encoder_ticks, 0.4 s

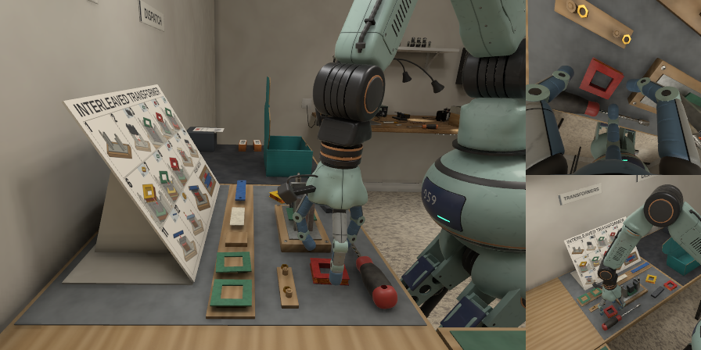R joints -27 36 108 -13 30 137, 399 209 35, 0 -5 -100, -16 -99 5, 70, tips 0 -69 146, 26 15 146, -26 15 147. Torso joints 264. Base. Camera 575 658 311, -13 -94 -31, -99 13 3
1738,2457,3280,1903,2395,3612,70,0,-69,146,26,15,146,-26,15,147,264,0,0,2048

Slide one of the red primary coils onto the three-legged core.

1741,2472,3276,1899,2383,3613,71,0,-69,146,26,15,146,-25,14,146,264,0,0,2048
